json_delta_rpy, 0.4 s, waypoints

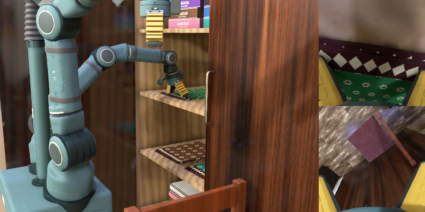R 182 -463 1412, 0 0 -100, 52 86 0, 87. L 732 282 1138, 31 0 -95, 0 100 0, 87. Camera -220 -1177 1441, 49 85 -20, 87 -50 0

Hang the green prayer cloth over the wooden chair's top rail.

{"right": {"position": {"x": -0.1, "y": -0.1, "z": 0.0}}, "left": {"position": {"x": 1.3, "y": 0.6, "z": -6.9}, "rotation": {"roll": 0.1, "pitch": -0.2, "yaw": 0.0}, "grip": 0.89}}
